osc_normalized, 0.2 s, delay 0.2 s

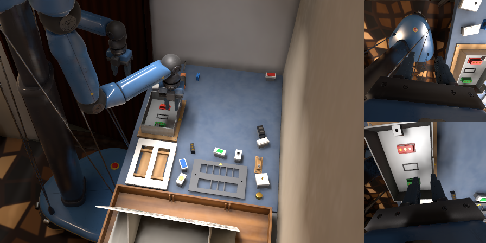R 390 -45 921, 0 0 -100, 99 -17 0, 27. L 190 138 947, 0 0 -100, 91 -42 0, 48. Base. Camera 326 -1262 2214, 6 66 -75, 100 -9 0

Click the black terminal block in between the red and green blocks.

[0.126, -0.293, -0.031, 0.015, 0.001, 0.085, 0.43, 0.000, 0.000, 0.000, 0.000, 0.000, 0.000, -0.02, 0.000, 0.000, 0.000]
